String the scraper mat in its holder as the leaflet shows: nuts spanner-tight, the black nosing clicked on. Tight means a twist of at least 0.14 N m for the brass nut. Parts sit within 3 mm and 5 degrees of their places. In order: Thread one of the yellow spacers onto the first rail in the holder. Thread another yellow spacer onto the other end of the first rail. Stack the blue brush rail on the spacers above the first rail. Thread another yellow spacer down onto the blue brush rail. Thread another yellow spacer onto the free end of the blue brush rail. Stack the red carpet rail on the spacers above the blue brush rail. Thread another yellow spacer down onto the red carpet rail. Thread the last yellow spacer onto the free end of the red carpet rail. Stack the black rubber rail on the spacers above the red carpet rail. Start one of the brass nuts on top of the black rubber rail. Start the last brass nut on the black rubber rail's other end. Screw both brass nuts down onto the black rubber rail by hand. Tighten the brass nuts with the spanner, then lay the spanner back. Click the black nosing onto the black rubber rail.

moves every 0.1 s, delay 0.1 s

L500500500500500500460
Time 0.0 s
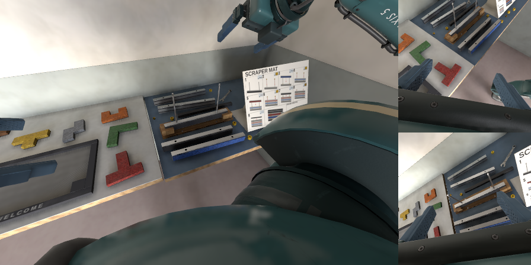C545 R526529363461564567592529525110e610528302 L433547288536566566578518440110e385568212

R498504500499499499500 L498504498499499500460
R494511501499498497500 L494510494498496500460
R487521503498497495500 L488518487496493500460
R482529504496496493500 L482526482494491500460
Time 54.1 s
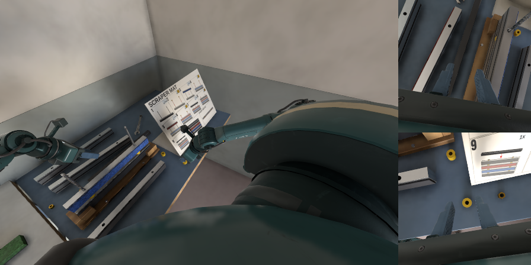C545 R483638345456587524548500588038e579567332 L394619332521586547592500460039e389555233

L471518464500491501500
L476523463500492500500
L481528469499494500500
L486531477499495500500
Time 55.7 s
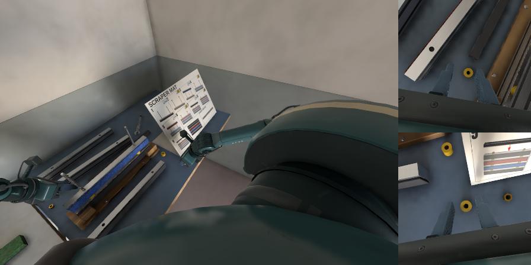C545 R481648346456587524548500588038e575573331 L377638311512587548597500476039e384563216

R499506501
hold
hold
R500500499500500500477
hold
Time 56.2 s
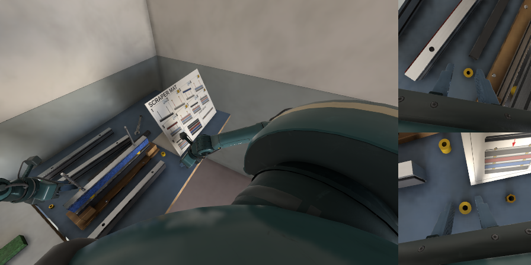C545 R481650347456587524548500588038e575574331 L377638311512587548597500476039e384563216

R500500500
hold
hold
hold
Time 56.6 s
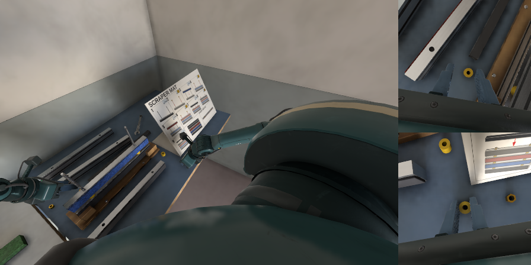C545 R481650347456587524548500588020e575574331 L377638311512587548597500476039e384563216

R500500500500500500493
R500500500500500500504
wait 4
R500491500
R499480500
R492468501500498500500
R484460501500496500500e495486510
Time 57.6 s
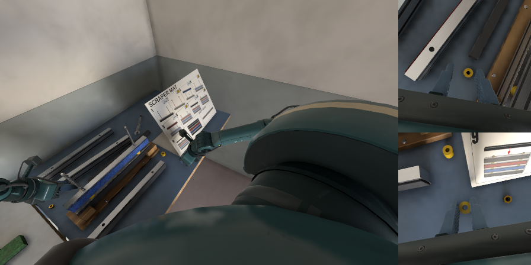C545 R480642347456587524548500588020e575571332 L377638311512587548597500476039e384563216

R476456501500495500500
R470457501500494500500
R465458501500493500500
R464458502500493500500
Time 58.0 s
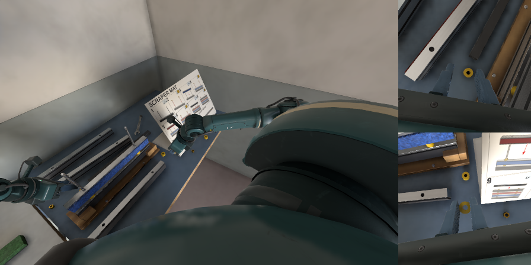C545 R469626347454587521541500591020e570568336 L377639311512587548597500476039e384563216

R465459502500494500500
R465459502500494500500
R464459503500494500500
R464460503500494500500
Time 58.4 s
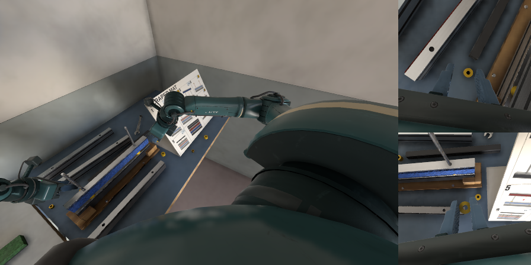C545 R452605348453587515531500595020e552567342 L377639311512587548597500476039e384563216

R463464503500495501500
R463471504500496501500
R469484504500497500500
R478495504
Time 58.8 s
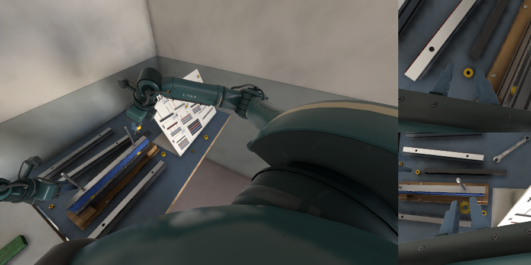C545 R437593350452587512524500597020e536563344 L377639311512587548597500476039e384563216

R489500502
R497500501
hold
hold
R492500502
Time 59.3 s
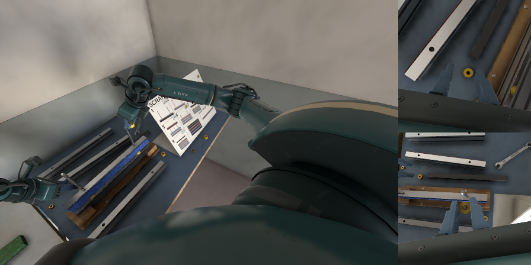C545 R434593350451587512524500597020e533563344 L377638311512587548597500476039e384563216

R484500503
R482501503
R485503502
R491505502
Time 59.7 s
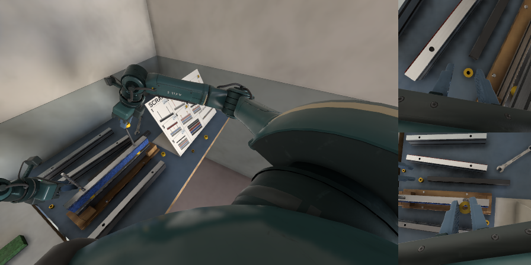C545 R428594351452587512524500597020e527563343 L377639311512587548597500476039e384563216

R496507501
R499508500500499500500
R500507500
R500504500
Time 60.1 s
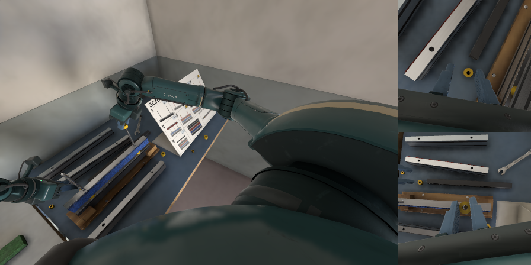C545 R426596351451587512524500597020e526564343 L377639311512587548597500476039e384563216

hold
hold
R500512500
R500524500
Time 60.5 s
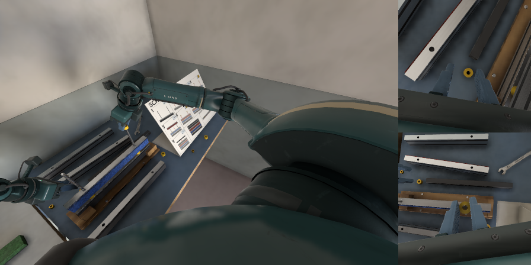C545 R426597352451587512523500597020e526565343 L377639311512587548597500476039e384563216

R500531500
R500532500
R500534500
R500533500
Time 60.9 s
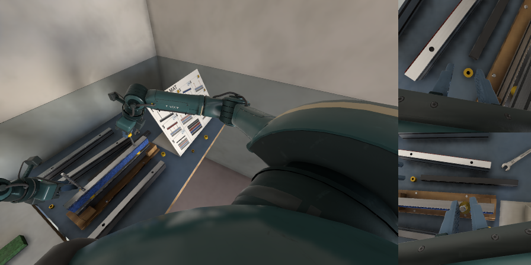C545 R426611351452587512523500597020e527571340 L377639311512587548597500476039e384563216

R500528500
R501521500
R501515500
R500510500500501500514
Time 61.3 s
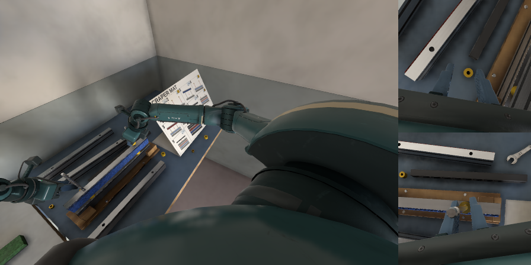C545 R426622351451587512523500597020e528575338 L377639311512587548597500476039e384563216

hold
R500501500500500500500
hold
R500500500
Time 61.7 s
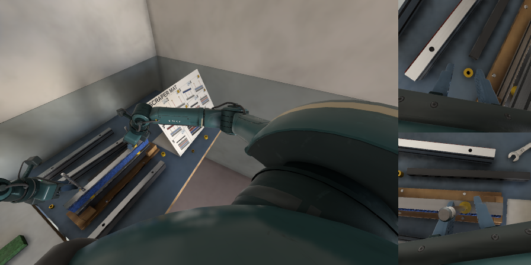C545 R426624351452587512524500597034e528575338 L377639311512587548597500476039e384563216

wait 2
L503506500
L505512500
L507518500
L507520501
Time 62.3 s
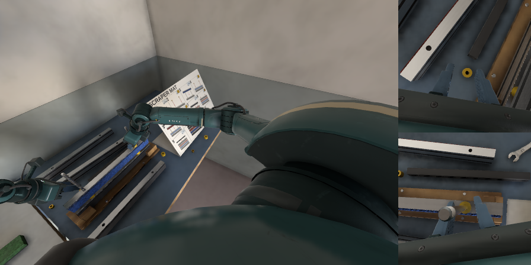C545 R426624351452587512524500597034e528575338 L379642311512587548597500476039e385565217

L507520501
L504516501
L502512501
L501509501
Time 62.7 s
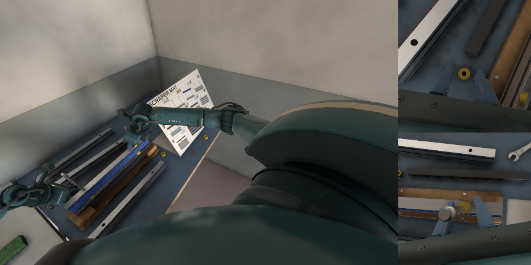C545 R426624351452587512524500597034e528575338 L381650312512587548597500476039e387569219

hold
L500502501
hold
L500502501500499500477
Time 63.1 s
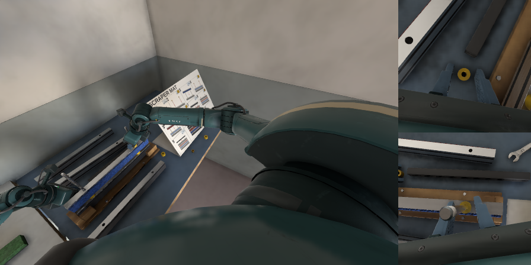C545 R426624351451587512524500597034e528575338 L381651312512587548597500476039e387570219

hold
hold
hold
hold
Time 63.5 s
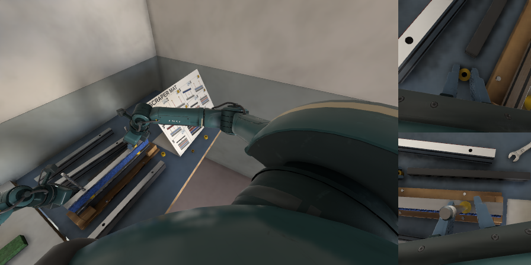C545 R426624351451587512524500597034e528575338 L381651312512587549597500477019e387570219

hold
L500502500500500500494
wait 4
R507496498 L500493500
R515491496e516494506 L498482500
R522486495 L488470498500498501500
R524483495 L481464493500496500500
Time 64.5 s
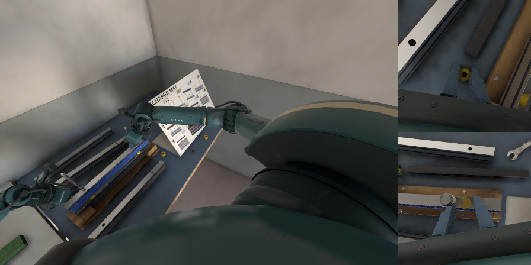C545 R429622350451587512524500597034e531574339 L381647312512587549597500477019e386567218

R519486496 L488459484500495499500
R511491497 L501457476500494499500e484469467
R505496498 L511457472500494500500
L518457473500495500500
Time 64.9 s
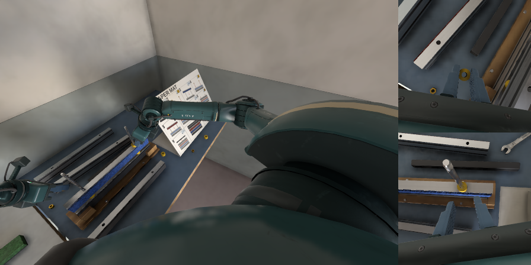C545 R437616349451587512524500597034e539571341 L377628304507587550599500486019e379554204

L522457475500495500500
L525457478499495499500
L528458481499495499500
L530459485500495499500
